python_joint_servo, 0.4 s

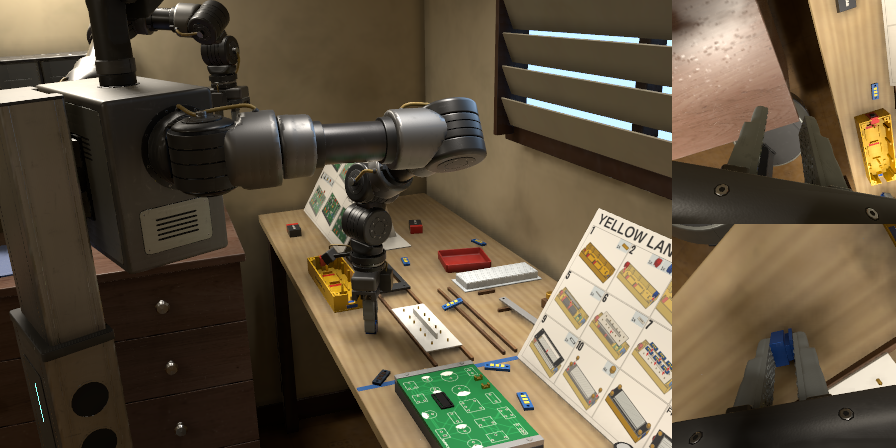R joints 91 27 -123 120 -61 -15 -130, 407 -208 790, 0 0 -100, 78 63 0, 17. L joints 139 49 -129 116 -78 28 4, 451 380 1086, 0 0 -100, 58 -82 1, 29. Torso joints 715. Base. Camera -365 -1154 1415, 56 76 -32, 79 -61 -6
right.servo_j([1.590, 0.478, -2.139, 2.093, -1.067, -0.255, -2.277])
right.gripper.move(0.017)
left.servo_j([2.432, 0.857, -2.246, 2.016, -1.363, 0.483, 0.067])
left.gripper.move(0.029)
torso.move(0.715)
base.move(0.000, 0.000, 0.000)

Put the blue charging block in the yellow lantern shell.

right.servo_j([1.684, 0.487, -2.096, 2.168, -1.121, -0.173, -2.146])
right.gripper.move(0.000)
